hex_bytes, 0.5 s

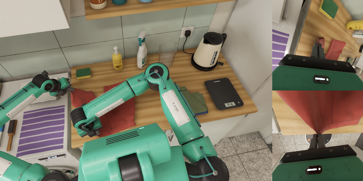R -223 920 360, 13 99 6, 91 -14 39, 6. L -388 875 605, 30 86 41, 82 -45 34, 3. Base. Camera 1871, -1 83 56, 100 2 0

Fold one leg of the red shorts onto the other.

8069E36E89A47FE7FEFFF83CBC56FEA547F189AFFF800800800
